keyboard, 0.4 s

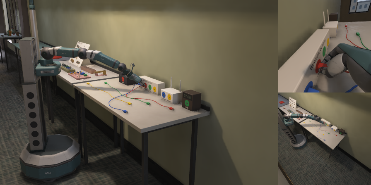R 37 631 2313, 56 70 43, 49 14 -86, 4, tips 14 34 123, 16 61 125, 7 45 63. Base. Camera 683, 0 29 96, 100 0 0

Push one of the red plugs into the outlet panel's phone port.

> s5 z9 thumb -2 -25 7 index -3 27 8 middle 0 -1 1 B 0 0 0.1
